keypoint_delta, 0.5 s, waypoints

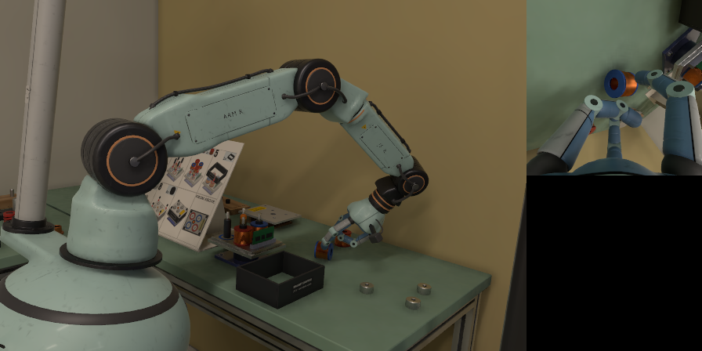R 199 433 1192, -57 79 23, -74 -61 28, 55, tips 0 27 107, 34 20 147, -35 20 147. Base. Camera 472, 1 22 98, 100 -5 0

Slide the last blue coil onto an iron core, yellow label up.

R489512504497497502503503500t500501493i500500500m500500500 B500500500
